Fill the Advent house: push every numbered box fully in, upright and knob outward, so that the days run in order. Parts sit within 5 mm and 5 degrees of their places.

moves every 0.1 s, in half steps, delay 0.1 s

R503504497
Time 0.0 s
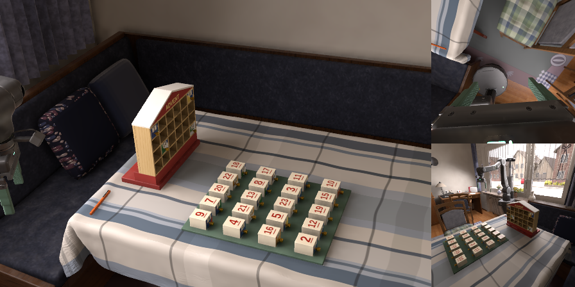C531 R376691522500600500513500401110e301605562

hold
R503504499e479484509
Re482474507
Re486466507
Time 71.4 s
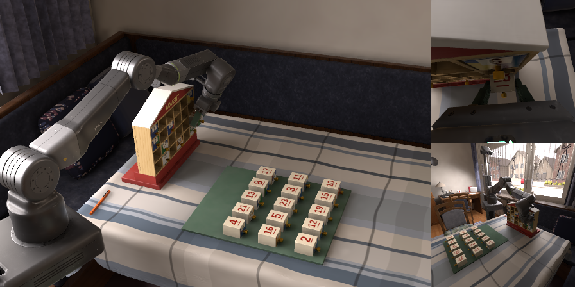C531 R472749713457588519540500592053e433666641

R525502487505500513500
R525500487505498513500
R519500490506498511500
R511500492505500509500
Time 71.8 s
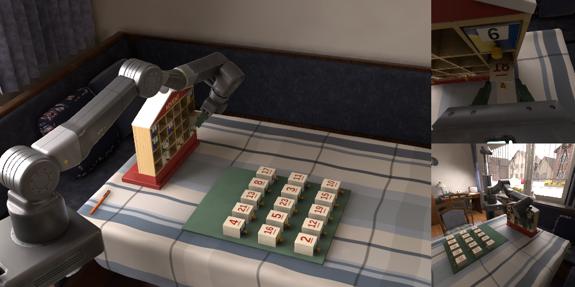C531 R477749711450584521540500592053e439672639

R504500495
hold
R499500498
R499500498500500500496
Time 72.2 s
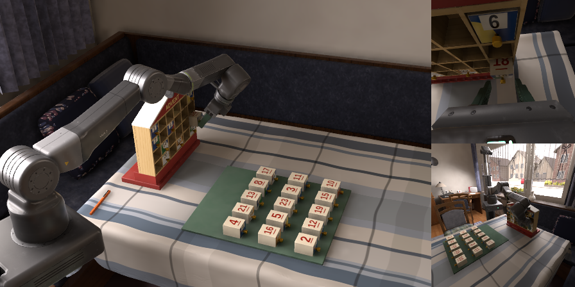C531 R478749710447581523540500592053e441676638

R499500498
hold
hold
hold
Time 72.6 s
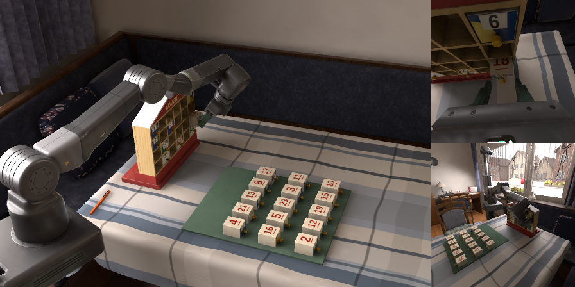C531 R478749710447581523540500592049e441676638

R499500498502500499496
hold
R499500498500500500496
hold
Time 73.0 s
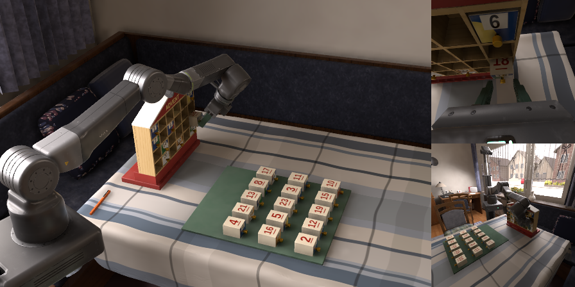C531 R479749710447581523540500592041e441675638

R497502499500500500496
hold
R498500496500500500496
hold
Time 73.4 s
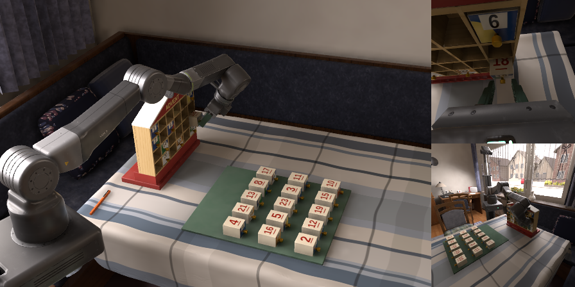C531 R478749710447581523540500592033e441676638

R499500498500500500496
hold
R497500499500500500496
hold
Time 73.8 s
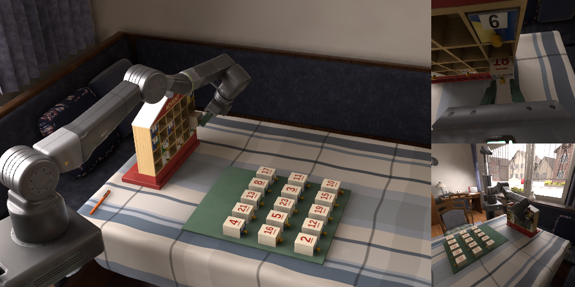C531 R478749710447581523540500592025e441676638

R499500498500500500496
hold
hold
R495500498
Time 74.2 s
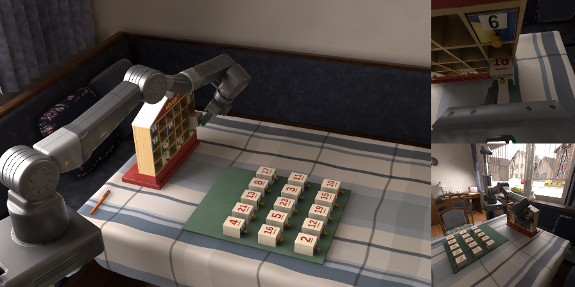C531 R479749710446581523540500592021e441676638

R484502504
R472500511
R464500513
R462500513
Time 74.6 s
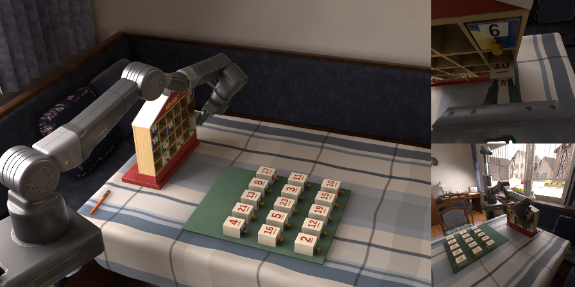C531 R476749711447581523540500592021e440674638

R466502513
R475502509
R486502503
hold
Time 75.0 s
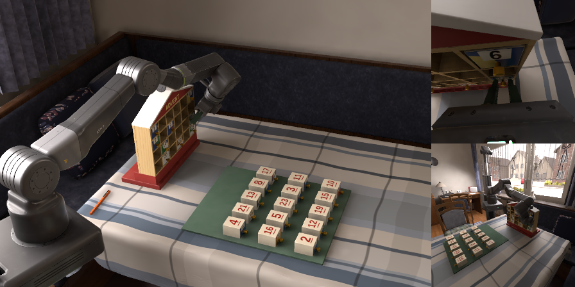C531 R470749714447581523540500592021e436670640

R496500500
hold
hold
R516500492500500500534
R537502480501500497500
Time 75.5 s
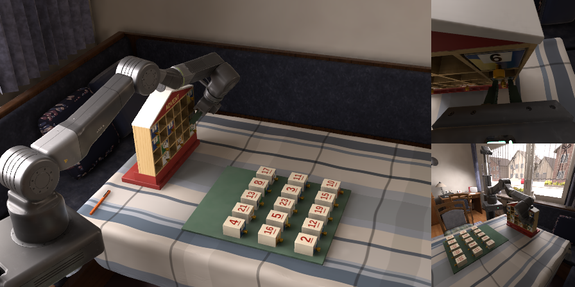C531 R469749714447581523539500592021e436670640

R553504458498502492500
R561502440494502485500
R564498423491500480500
R563500414491500478500
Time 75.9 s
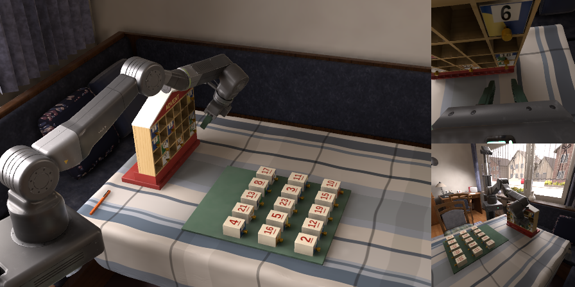C531 R481749704453586521540500592046e440669636

R561500411491502478500
R560500407489502479500
R557498406491500482500
R557498406493500486500
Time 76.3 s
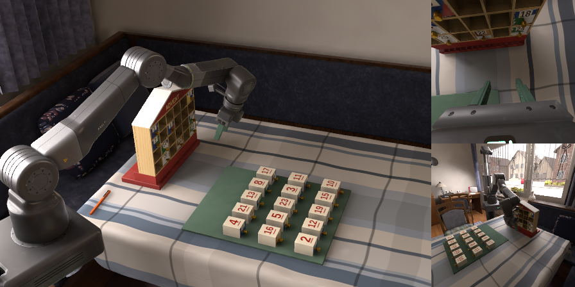C531 R495749684468593515541500591055e443658629

R554498406495502491500
R551498408
R549498408501502502500
R547496409503502505500
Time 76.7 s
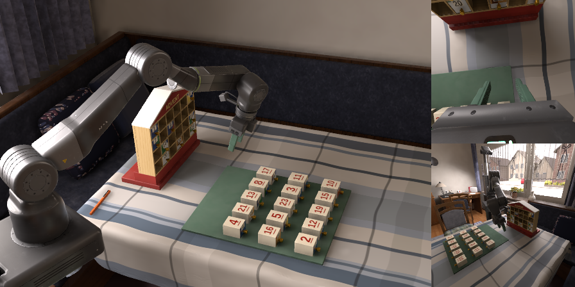C531 R506749667473595513542500591055e448652619

R544496413505500509500
R543496418507500512500
R540500434505502513500
R535504447505502513500
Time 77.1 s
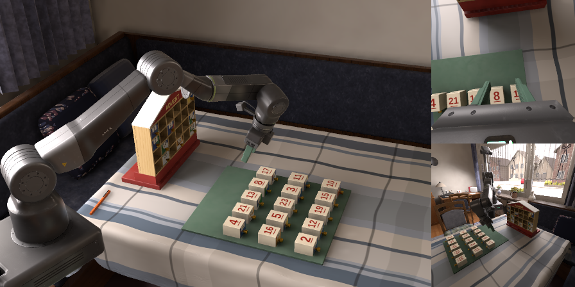C531 R517747646465592517543499590055e456654609

R533514455506500511500
R531524461506500511500
R523538470506500511500
R514550479506500511500
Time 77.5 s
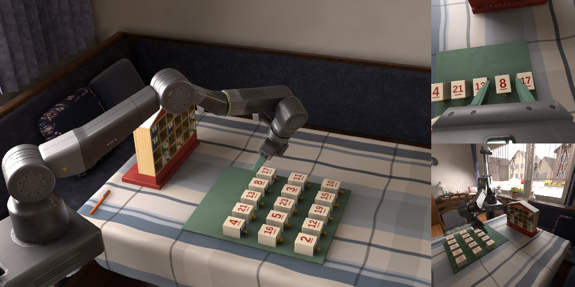C531 R524750637458589520543500590055e464665602

R504544491505500509500
R501534497503500505500
R497522499
R497514499
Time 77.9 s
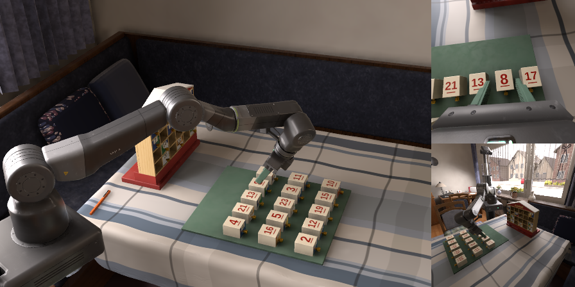C531 R527760635452585523543499590055e469678600

hold
hold
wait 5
R496500502
hold
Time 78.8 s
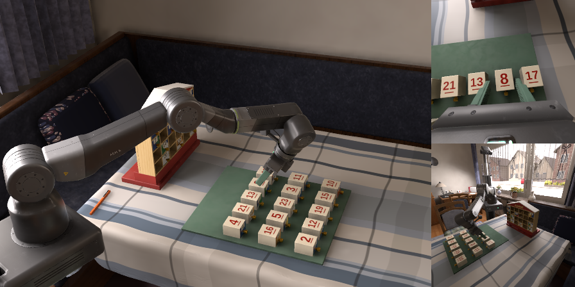C531 R527761634453585523543499590055e469679600

hold
hold
R498516501500498500500
R502534504498496501500
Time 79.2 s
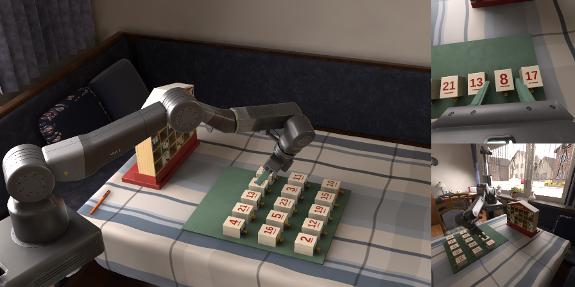C531 R527761635453585523543499590055e469679600

R502546504498496501500
R498548501
R497540499
R497530499
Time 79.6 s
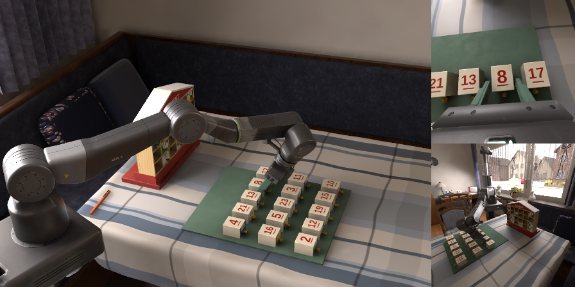C531 R527771635451585521541501591055e470688601

R498514501
hold
R497500499
R497500499500500500496
hold
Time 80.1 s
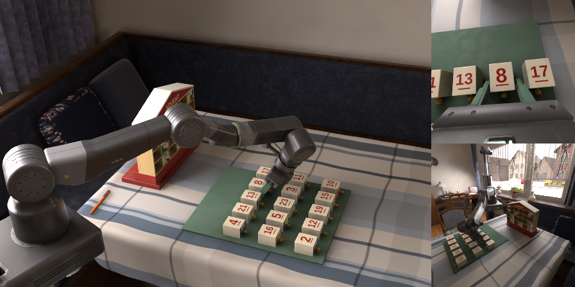C531 R527774635452585521541500591055e470692601

hold
R497500499502500499496
hold
R497500499500500500496
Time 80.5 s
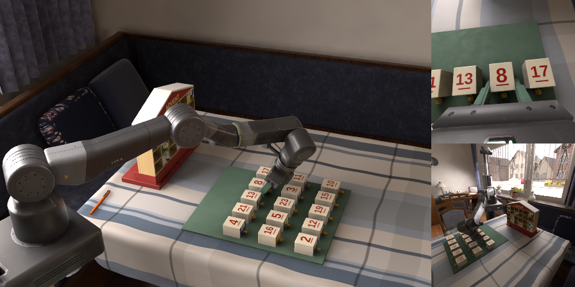C531 R527774635452585522541500591047e470691601

hold
hold
hold
R498500501500500500496
hold
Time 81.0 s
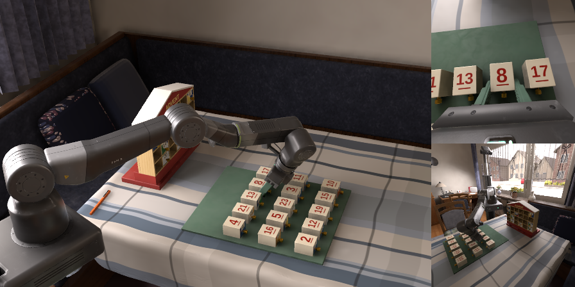C531 R527774635451585522541500591045e470692601

hold
R497476499
R496452500
R489436501
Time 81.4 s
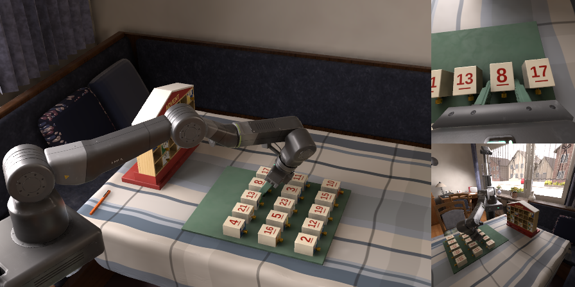C531 R527772635451585522541500591045e470690601

R480434506499500498500
R456432514498498496500
R428434522498498496500
R411440529498500496500
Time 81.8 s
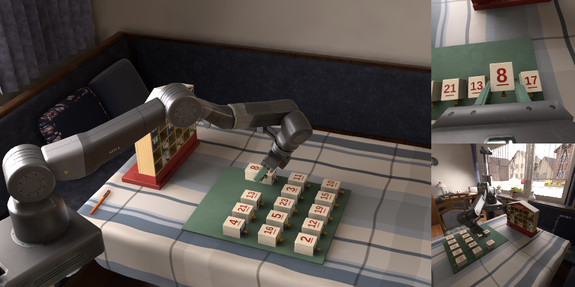C531 R523758637452585521541500591045e467672602

R405448530498500496500
R400456533
R399460536499498498500
R397468536500498500500
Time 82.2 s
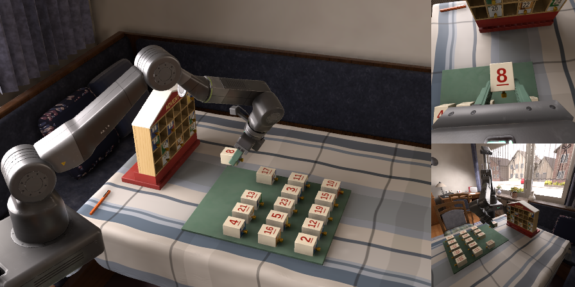C531 R503746644455587520541500591045e454647605

R395474537
R396478539500500504500
R399482540503500505500
R410488534503500505500
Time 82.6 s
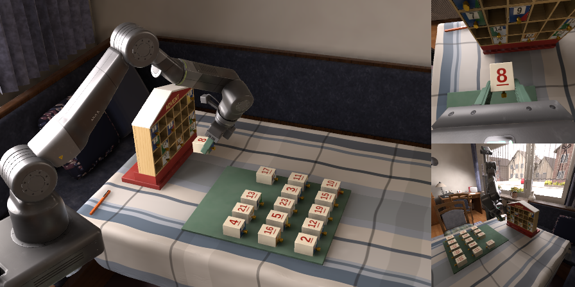C531 R480740652454587520540500592045e440632609

R425492529
R444496523
R459498517501500502500
R475500509
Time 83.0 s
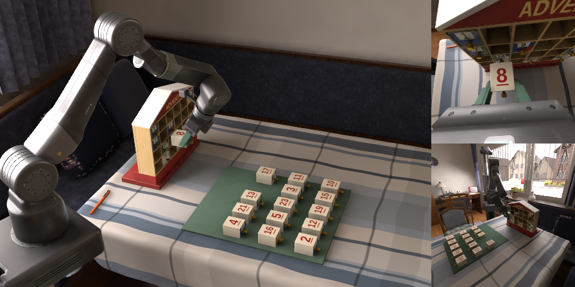C531 R464738659452585521540500592045e431626611

R486500503
R492500502
hold
hold
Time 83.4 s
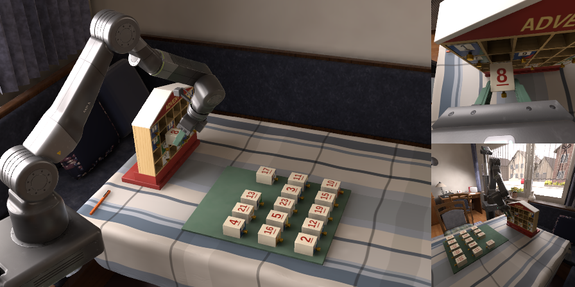C531 R460738660452585521540500592045e430625612

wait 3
R499502498
hold
R499502498
hold
hold
R488500502500498500500
R476500506
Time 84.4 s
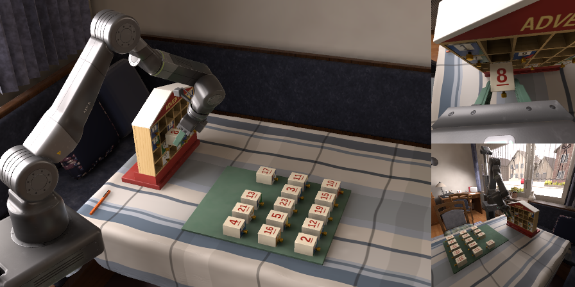C531 R460738660452585521540500592045e430625612

R472500508500498500500
R479502507
R488502504
hold
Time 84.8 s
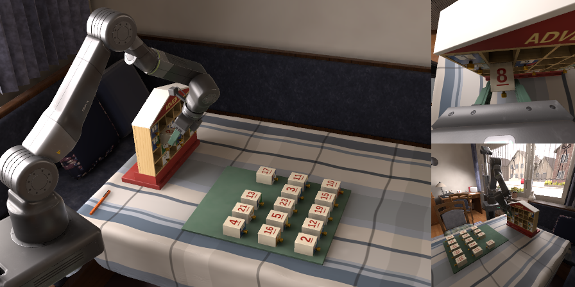C531 R455738662451585521539500592045e427624613

R497500499
hold
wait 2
R486500503
R475500509
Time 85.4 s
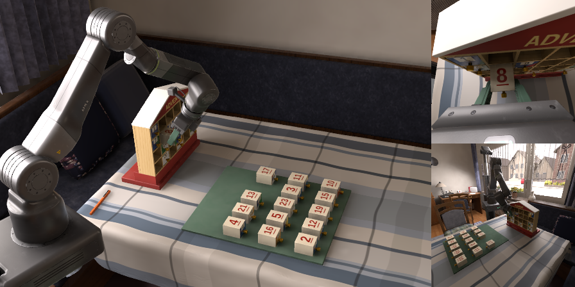C531 R455738662451585521539500592045e427624613

R472500511
R475502509500500500510
R484502504500500500508
R494500501
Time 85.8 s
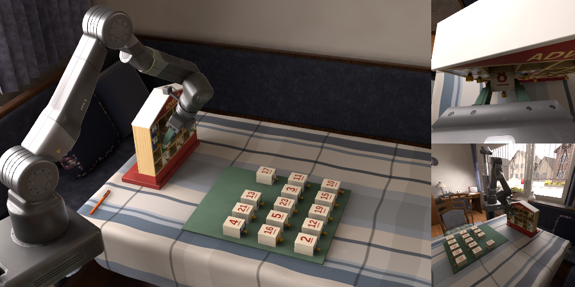C531 R450738664452585521539500592045e424623614

hold
R501500497501500502500
R514502493502500504500
R527502488504500507500
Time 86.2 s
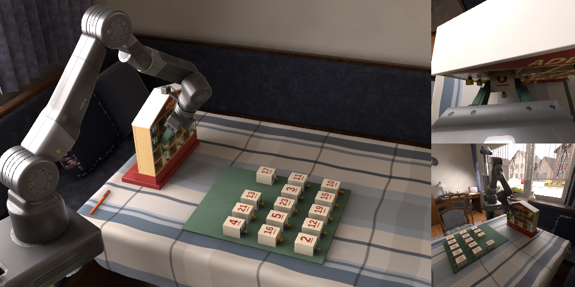C531 R450738664451585521539500592053e424623614

R531502486504500507500
R525502487503502505500
R511500492
R503500496501500502500
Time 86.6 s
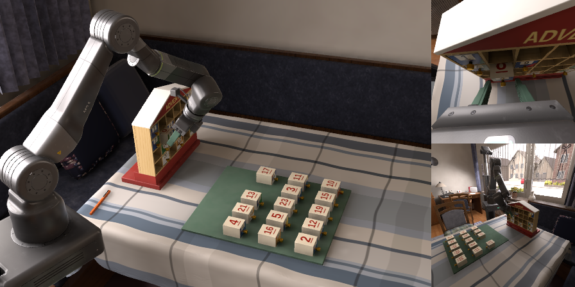C531 R455738662447582522539500592053e429625613

hold
R497502499500500500496
hold
hold
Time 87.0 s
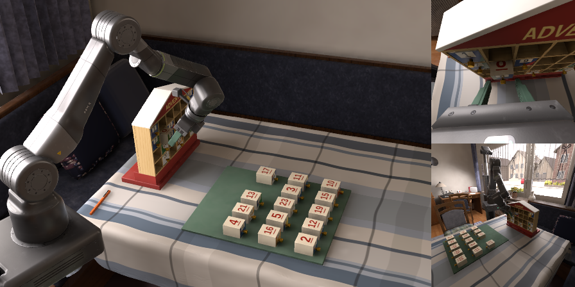C531 R456738662447581523539500592053e430626613

R499500498500500500496
hold
R499502498500500500496
hold
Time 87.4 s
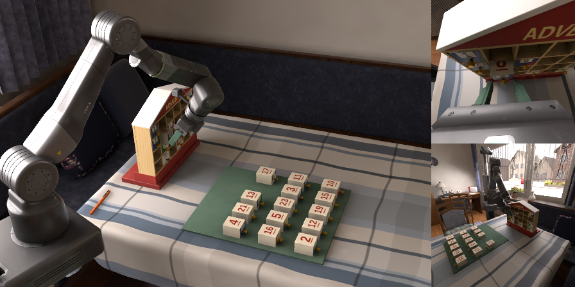C531 R456738662447581523539500592045e430626613

R498502501500500500496
hold
R497500499500500500496
hold
